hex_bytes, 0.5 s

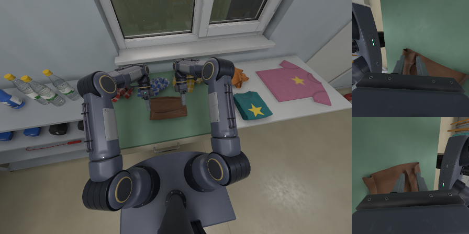R 49 621 460, 11 78 -62, 13 -63 -76, 30. L -169 619 415, 11 78 -62, -14 63 76, 30. Base. Head -10 60. Camera 1432, 0 87 49, 100 0 0

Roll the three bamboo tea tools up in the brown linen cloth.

80277B70A9A180F80DBAD7FE89870965B7F6806BA7800800800800800
